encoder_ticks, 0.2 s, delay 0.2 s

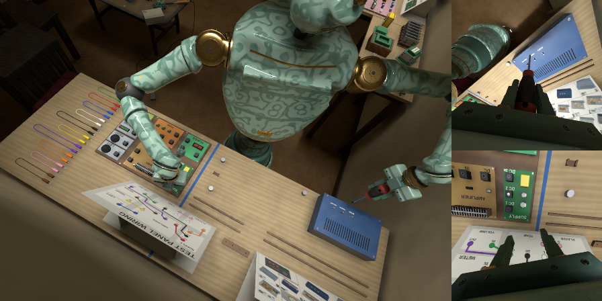R joints 39 59 -53 111 95 -105 77, 391 -318 131, 0 0 -100, 1 100 0, 54. L joints 59 97 -64 121 125 -81 -25, 336 398 273, 10 -28 -95, 94 34 0, 33. Torso joints 396. Base. Camera 660 -163 1034, -45 2 -89, -14 98 10
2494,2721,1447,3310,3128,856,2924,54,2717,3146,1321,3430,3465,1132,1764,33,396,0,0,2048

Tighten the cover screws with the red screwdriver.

2493,2721,1447,3309,3127,857,2923,54,2743,3194,1278,3439,3337,1232,2120,23,397,0,0,2048
